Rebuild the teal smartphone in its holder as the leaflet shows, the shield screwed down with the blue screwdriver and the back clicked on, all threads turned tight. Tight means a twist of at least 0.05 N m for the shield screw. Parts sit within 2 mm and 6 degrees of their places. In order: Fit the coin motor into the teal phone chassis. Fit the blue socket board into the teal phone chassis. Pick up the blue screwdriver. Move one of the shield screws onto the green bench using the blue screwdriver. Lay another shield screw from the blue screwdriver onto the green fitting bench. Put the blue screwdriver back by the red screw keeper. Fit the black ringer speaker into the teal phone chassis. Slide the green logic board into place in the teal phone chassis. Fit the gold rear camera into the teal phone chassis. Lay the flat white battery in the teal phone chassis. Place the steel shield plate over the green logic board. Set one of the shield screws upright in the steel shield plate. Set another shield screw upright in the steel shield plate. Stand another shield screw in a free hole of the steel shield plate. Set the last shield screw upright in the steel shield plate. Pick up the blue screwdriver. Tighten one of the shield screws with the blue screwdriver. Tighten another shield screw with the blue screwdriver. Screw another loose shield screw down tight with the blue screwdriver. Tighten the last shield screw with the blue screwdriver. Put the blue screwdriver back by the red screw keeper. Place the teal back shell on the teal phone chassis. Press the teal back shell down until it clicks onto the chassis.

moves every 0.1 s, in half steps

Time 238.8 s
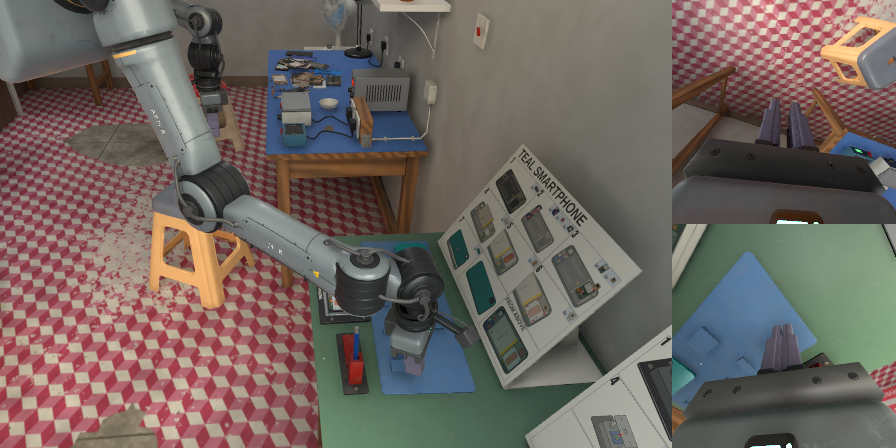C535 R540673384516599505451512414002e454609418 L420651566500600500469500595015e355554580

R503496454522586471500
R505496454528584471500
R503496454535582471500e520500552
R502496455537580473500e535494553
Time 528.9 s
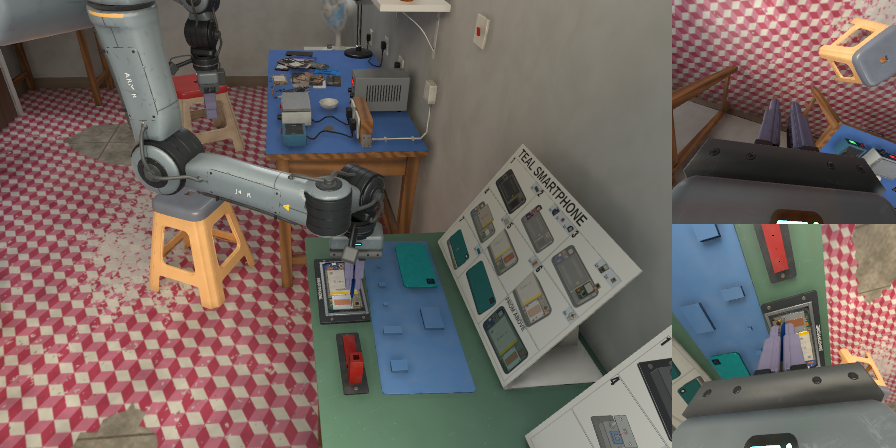C535 R514663427500600500401500488007e434600433 L420637566500600500469500595015e355540580

R503500501500398500500e505500502
R501500502500398500500e503500501
R500500500500398500500e500498500
R502500499500398500500e500498500
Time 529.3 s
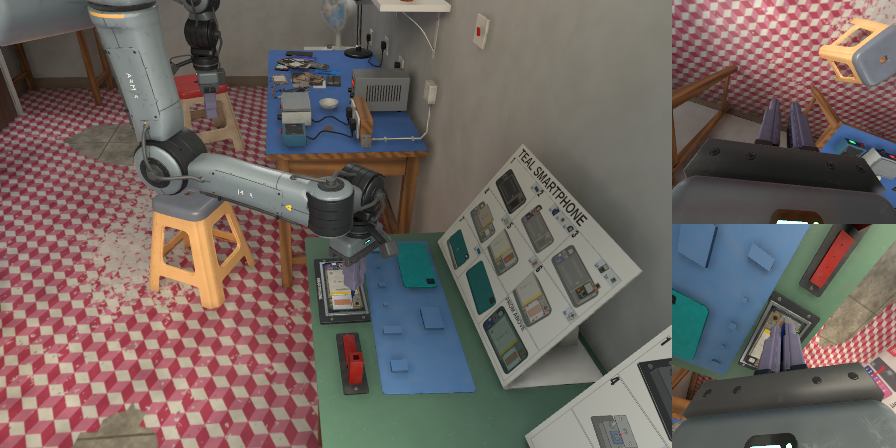C535 R515663427500600500439500421007e435601434 L420637566500600500469500595015e355540580

R501500502500398500500e500500500
R501500502500398500500e500500500
R500500500500398500500e500500500
R498500501500400500500e502498499
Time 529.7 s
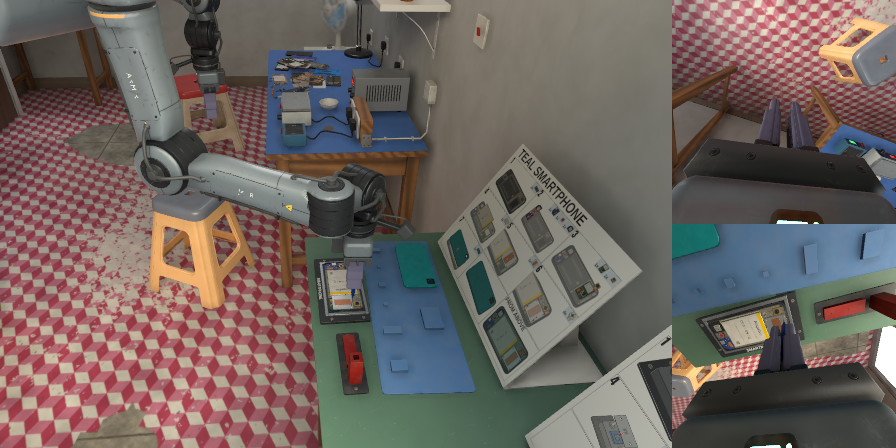C535 R515663427500600500512500401007e435601433 L420637566500600500469500595015e355540580

R499500503500412500500e506498498
R501500502500428500500
R500500500500448500500
R499500498500468500500e504498501
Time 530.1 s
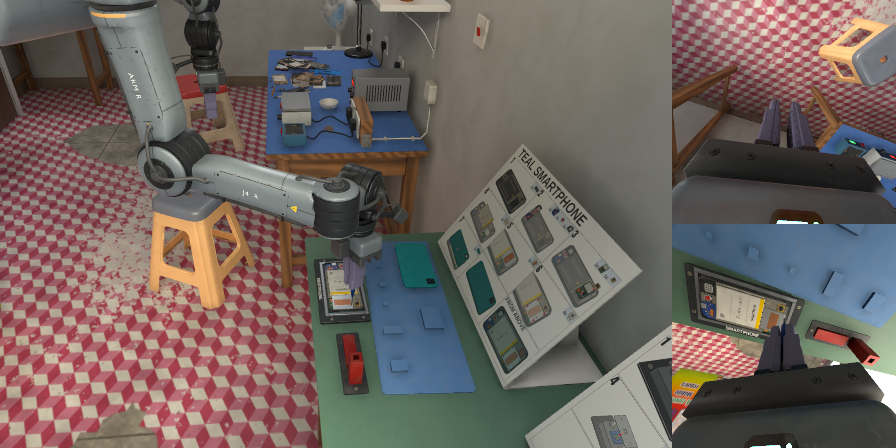C535 R514663427500600500558500418007e437600432 L420637566500600500469500595015e355540580

R500500500503484501500
hold
R503500501500500500500
R500500500
